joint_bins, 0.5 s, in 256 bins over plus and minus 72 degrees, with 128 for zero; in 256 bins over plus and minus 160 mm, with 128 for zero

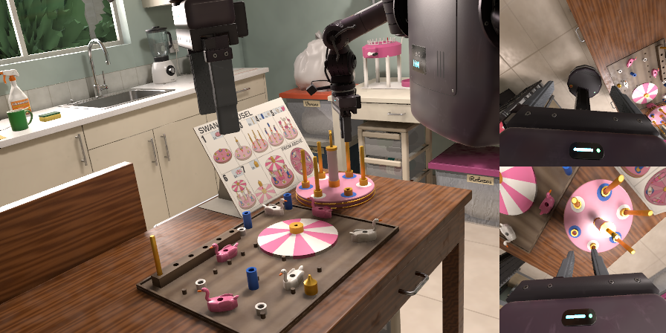R joints 78 128 -101 97 -69 5 61, 117 -642 198, 0 0 -100, -3 -100 0, 32. L joints 149 30 -127 106 -76 46 167, 444 159 478, 0 0 -100, 21 -98 0, 110. Torso joints 810. Base. Camera 424 702 586, -1 -95 -31, -99 6 -13

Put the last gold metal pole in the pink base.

115 109 146 146 126 125 163 74 128 128 128 128 128 128 128 255 127 128 128 128
